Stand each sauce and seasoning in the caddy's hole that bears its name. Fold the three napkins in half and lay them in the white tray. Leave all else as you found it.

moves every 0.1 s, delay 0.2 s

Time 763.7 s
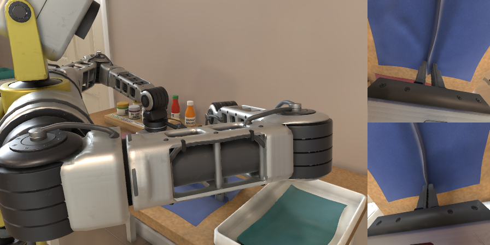C519 R523606409500600500566500575002e538539340 L481606446500600500434500425013e428539494

hold
hold
L500502500500500500497
hold
hold
hold
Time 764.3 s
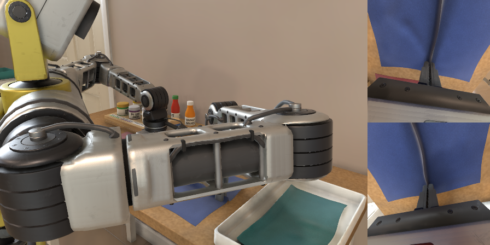C519 R523606409500600500566500575002e538539340 L481606446500600500434500425002e428539494

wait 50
R500495500500499500500 L499496500
R500488500 L499489500500499500500
R500481500500499500500 L500481500
R500477500 L500477500e497489500
R501476500 L500476500
R500476500 L500476501
R500476500 L500476500
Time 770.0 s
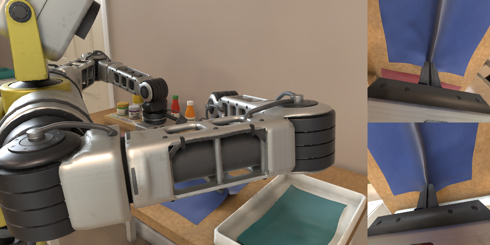C519 R523599409500600500565500576002e538535339 L480599446501600500435501424002e427536494

R500475500 L500476500
R500476500 L500476500
R500476500 L500476500
R500476500 L500476500
R500476500 L501476501
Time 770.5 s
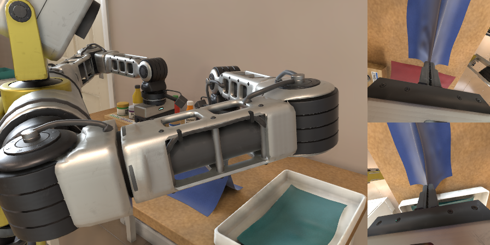C519 R523585409500600500565500576002e537528338 L480585446501600500435501424002e426531493

R499476500499501500500 L501476502500501501500
R499476501500503500500e495484501 L502477504499503501500e499490499
R497480501500506500500 L505480509500505500500
R495484501500509500500 L507483513500508500500
R494488501500510500500 L508488515500510500500
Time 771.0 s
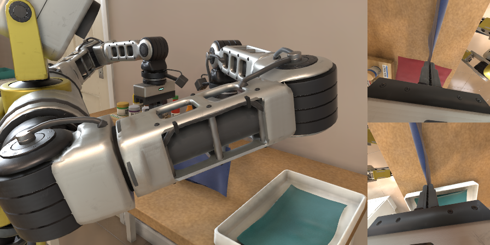C519 R523572409500600500567500575002e535521339 L481572447500600500433500426002e426527493

R494490501500510500500 L508491515500510500500
R494491502500509500500 L508491514500510500500
R494491502500509500500 L508492513500509500500
R495493502500508500500 L507494510501507500500
R496495501500506500500 L505495507501505500500
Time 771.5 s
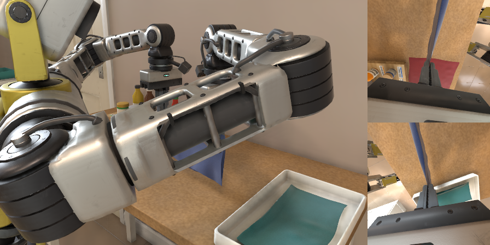C519 R520565410500600500579500562002e534516340 L485565455500600499421500439002e426526493

L503497504500503500500
hold
hold
hold
hold
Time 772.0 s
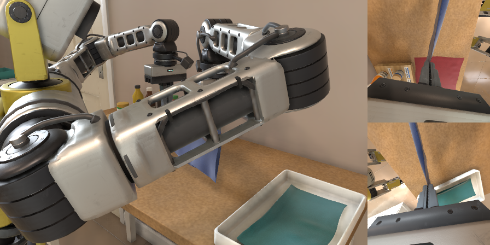C519 R518563411500600500584500555002e533515340 L487563458500600500416499445002e427525492

hold
R501500500
hold
hold
hold
